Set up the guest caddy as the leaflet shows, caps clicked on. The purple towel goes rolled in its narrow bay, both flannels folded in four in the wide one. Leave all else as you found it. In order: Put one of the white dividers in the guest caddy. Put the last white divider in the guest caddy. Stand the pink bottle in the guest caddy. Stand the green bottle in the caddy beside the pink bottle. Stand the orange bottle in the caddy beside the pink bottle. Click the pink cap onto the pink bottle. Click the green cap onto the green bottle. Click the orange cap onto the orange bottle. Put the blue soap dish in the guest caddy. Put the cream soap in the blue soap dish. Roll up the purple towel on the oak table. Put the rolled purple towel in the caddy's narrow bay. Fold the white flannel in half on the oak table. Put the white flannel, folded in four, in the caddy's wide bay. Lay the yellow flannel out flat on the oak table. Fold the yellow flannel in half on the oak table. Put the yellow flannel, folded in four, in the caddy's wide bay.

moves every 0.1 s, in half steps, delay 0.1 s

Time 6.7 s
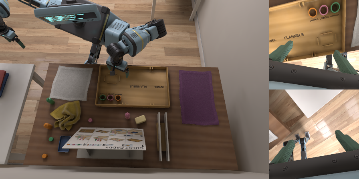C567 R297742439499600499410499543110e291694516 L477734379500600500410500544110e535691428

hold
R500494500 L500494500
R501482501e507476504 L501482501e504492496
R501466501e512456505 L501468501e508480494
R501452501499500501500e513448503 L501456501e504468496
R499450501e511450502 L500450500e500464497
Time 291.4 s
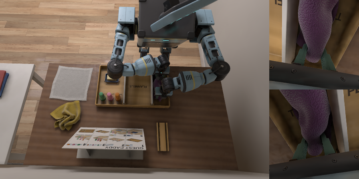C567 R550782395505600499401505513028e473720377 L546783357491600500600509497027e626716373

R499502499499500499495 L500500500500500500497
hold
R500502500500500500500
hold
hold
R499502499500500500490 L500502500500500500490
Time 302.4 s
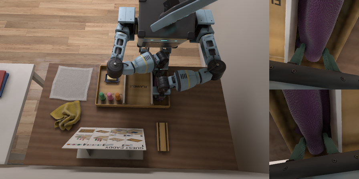C567 R548781401505600500400505502046e473717377 L546781357505600500600495497047e618712372

hold
hold
R500502500500500500490 L500502500500500500490
R500502500500500500490 L500502500500500500490
R500500500500500500495 L501502499500500500493
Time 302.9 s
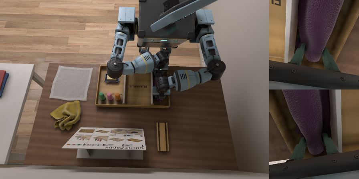C567 R548781401505600500400505502038e473717377 L546781357505600500600495497039e618712372

R503500500
hold
L500500500
R500502500501500499490 L500500500500500500490
R500500500501500499490
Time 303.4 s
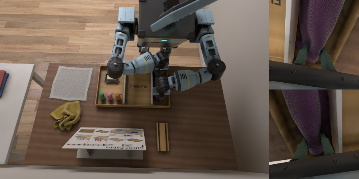C567 R548781401505600500400505502028e473718377 L546781357505600500600495497027e618712372

R500500500500500500496 L503502500500500500497
hold
hold
R500502500500500500490 L500502500500500500490
R500502500500500500490 L500502500500500500490
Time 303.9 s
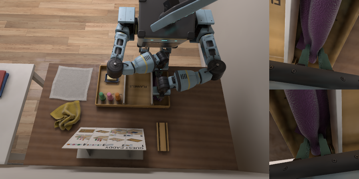C567 R548781401505600500400505503020e473717377 L547781357505600500600495497018e619712372

R501502501500500500490 L501502501500500500491
L503502500500500500491
R500502500 L501502499500500500495
hold
L500502500499500499492
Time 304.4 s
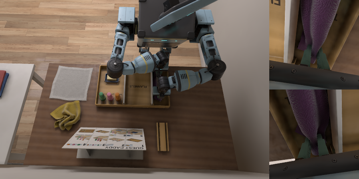C567 R548781401505600499400505503018e473717377 L547781357505600500600495497016e619712372

hold
R501502501 L501502499500500500500
hold
hold
hold
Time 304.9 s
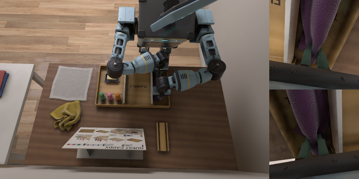C567 R548781401505600499400505503018e473717377 L547781357505600500600495497015e619712372

hold
R503498500 L503496500
R503490500 L504488498
R504478501501500499500 L507476498500500497500
R507468501500500497500 L507466498
R509462502500500497500 L507460498500500497500
R509460502500500497500 L508460499500500497500
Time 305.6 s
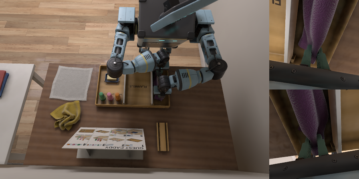C567 R550775401507600499400507503017e473714377 L548775357507600500600493498015e620709373

R510460501501500496500 L510460498500500494500
R510460501500500494500 L510460498500502494500e497470503
R510462501500500494500 L508460499501502493500
R510466501501500493500 L508462499501500493500
R508474499 L507472498500500494500
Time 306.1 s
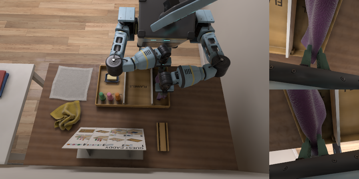C567 R552765402511599499401511503017e473710377 L551765357511599500599489497015e620703374

R506482500500500497500 L504482498
hold
hold
hold
hold
R503502503504500498500 L504502498496500499500
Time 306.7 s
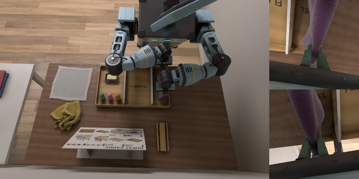C567 R553761402513599499401513503017e473708377 L552761357514599500599486497015e620701374

R506506502508500499500 L507506495492500501500
R506514502512498505500 L506514490489500506500
R503522503512498511500 L502524489488500511500
R496528502508498518500 L497528492491500519500
R488530505504498525500 L490530494496502526500
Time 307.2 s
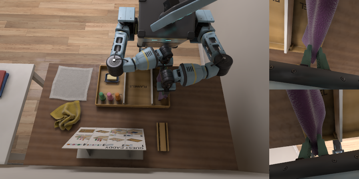C567 R554764402510599506401510503017e475711377 L553764356510599493600490498015e623702374

R483530504503498530500 L486530495499502528500e538528502
R482530503502498531500 L483530495498502530500
R480528504502496531500e542494497 L483528495498502533500
R480526504503496532500e551496500 L483526495499504534500
R485524502502498534500 L486524495499502534500
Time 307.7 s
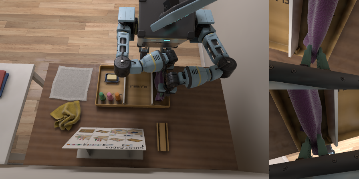C567 R549773402481598508402481501016e488710376 L548773356481598493598519496015e635713375

R486524501501498533500 L487524497499502534500
R489522501499496531500 L490524496501502533500
R490520502500496530500 L493522496502502528500
R495516503500498524500 L496516496501502523500
R496510502500500516500 L496510496500500516500
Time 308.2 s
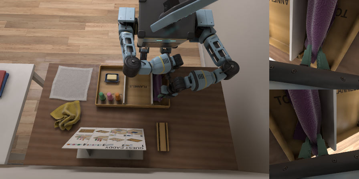C567 R546779402454589508411454499016e501712377 L545779356455589496589545494014e645724378

hold
L498502496499500504500
L500502497
hold
R500502503501500501514 L500502497499498501516
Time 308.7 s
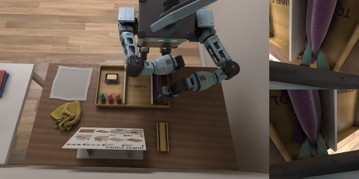C567 R546780402451587507413451499016e502712377 L545780356450587496587550494014e647726379

R500500503 L500500497
R501498501500500500521 L501498496500500500523
Re506486502 L501496499
R503496500 L501496501
Re507478504 L503496500
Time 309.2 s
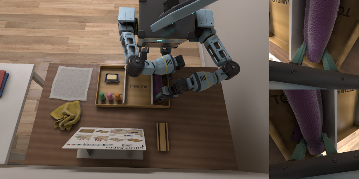C567 R546780402451587507413451499042e503711377 L545779355450586496587550494042e647726379

R501496499 L503496500
Re503486503
hold
hold
hold
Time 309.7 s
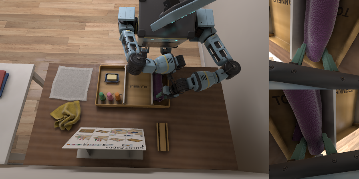C567 R547778402451587507413450499042e504707378 L546778355450586495587550494042e647725380

hold
R503496500500500500504 L503494500500500500504
R507488501499500499500 L506488500501500499500
R513480501496500496500 L511480499504500496500
R517472502494500495500 L517470499505500494500
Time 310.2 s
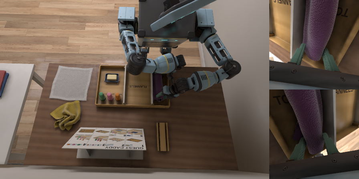C567 R548777402451587507413451499046e504706378 L547777356451587496587549495046e648723380

R518468500493500493500 L520466499507500493500
R518466500492500491504 L520466499506500490504
R513466501495500485500 L514464496505500486500
R506466500496500480500 L508464497504500480500e475456489
R500470500497500476500e456480498 L504468496501500474500
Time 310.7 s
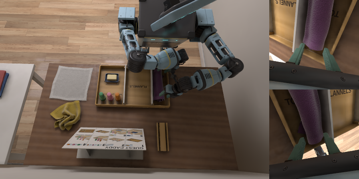C567 R552769402459591502409459502050e503701379 L551769355458591500591542497050e647718379

R496474502498500475500 L501472496500500473500
R496474502501500474500 L500474497498500475500
R494478500501500477500 L500478497499500477500
R496484499499500483500 L500484497499500483500
R500490500499500489500 L500488497499500489500
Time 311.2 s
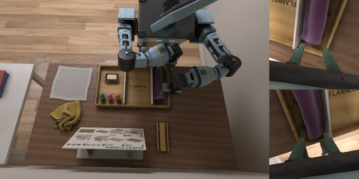C567 R551761402481598500402481502050e489698378 L552761354481598500598519497050e637707376

R500496500
L500498500501500499500
R500500500
hold
R500500500500500500494 L500500500500500500494
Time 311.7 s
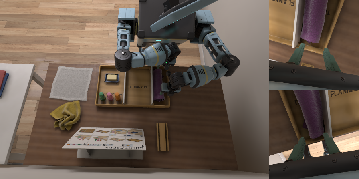C567 R551760402486599500401486502050e486697378 L552760353486599500599514497050e634705375

R494498495501498499500 L497498497501496499500
R486494485501494496500 L494496492500492497500
R476490473501488493500 L489492485500488494500
R467488462501482493500 L485488481501484490500
R461486457501478490500 L483484477501480490500
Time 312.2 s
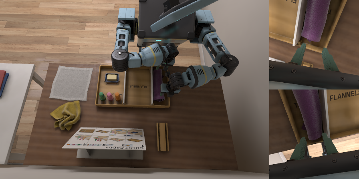C567 R547758398490599500401490496044e477699379 L550758351489599500599511505044e628703375

R459484456502478489500 L482482476501478490500
R461484457501480490500 L483484477501478490500e457480500
R464486460499480492500 L483486480501480490500
R473490468501484493500 L488488484501486493500
R483494480501492496500 L494494489500492497500
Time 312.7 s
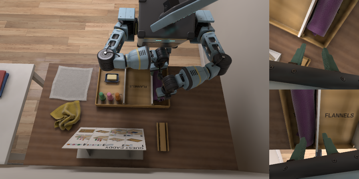C567 R536754386499600500403499476044e459702382 L545754345499600500597501524044e617699374

R492498491 L498498496499496499500
hold
L500500500
hold
hold
hold
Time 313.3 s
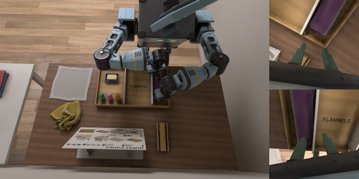C567 R535754384500600500403500474044e458702382 L545754344500600500596500526044e616699374

hold
R501500501 L501500499
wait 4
B501498499
B501495498
R499500499 B501491497
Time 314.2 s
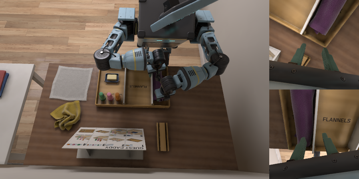C567 R534753384500600500403500474044e458702382 L544753344500600500597500526044e616699374

B501488495
B501486494
B501484493
B502481492
B503479491
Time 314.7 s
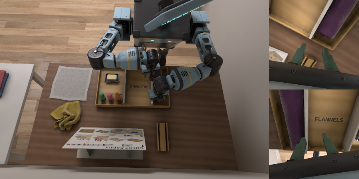C567 R524753384500600500403500477044e446702384 L532753343500600500597500524044e604699372

B503476490
B502474489
B502472489
B503471488
B503469487
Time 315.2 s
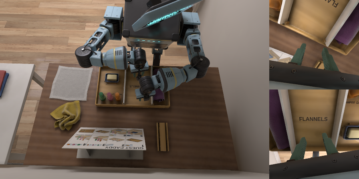C567 R507753385500600500402500480044e432702387 L514753343500600500598500520044e589699369

B503466486
B503465486
B504464485
B504463484
B504462484
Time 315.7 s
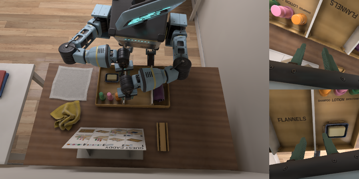C567 R480753386500600500401500486044e403702394 L485754345500600500599500514044e559699366

B503462484
B503461484
B504461484
B504461484
B504461484
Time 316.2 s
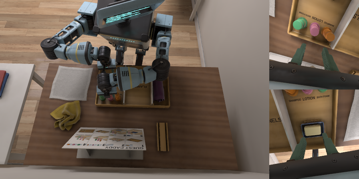C567 R453753390500600500400500493044e377702402 L455754348500600500600500508044e531699365

B503462484
B503463484
B504463484
B504464485
B503465486
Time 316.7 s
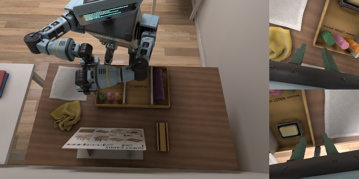C567 R427753395500600500400500499044e352702412 L427754353500600500600500502044e503699365

B503466486
B503468487
B503470488
B503472488
B503474489
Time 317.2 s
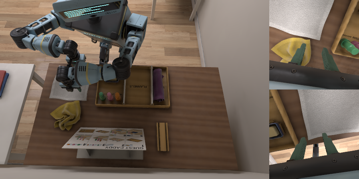C567 R405753400500600500400500504044e332702421 L403754358500600500600500497044e480699367

B502476490
B502479491
B502481492
B502483493
B501485494
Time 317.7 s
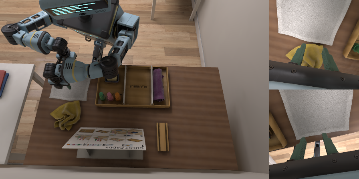C567 R392753404500600500400500507044e318702428 L388754363500600500600500493044e465699368

B501488495
B501492496
B501495498
B500497499
hold
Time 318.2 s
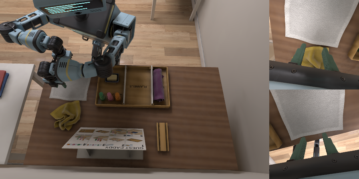C567 R387753406500600500400500508044e314702430 L382754364500600500600500492044e460699369

hold
hold
hold
hold
hold
R500510500500500500503 L500510500500500500503
